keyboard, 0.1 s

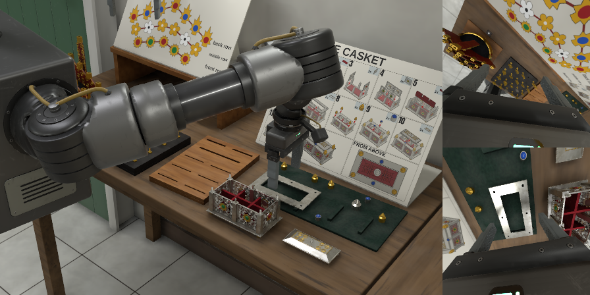R 145 725 1076, -1 100 0, -58 0 -82, 90. L -221 501 1483, 0 100 0, 98 0 -20, 110. Base. Camera 788, 0 52 85, 100 -1 0

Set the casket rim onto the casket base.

R> d1 f5 w1 e1
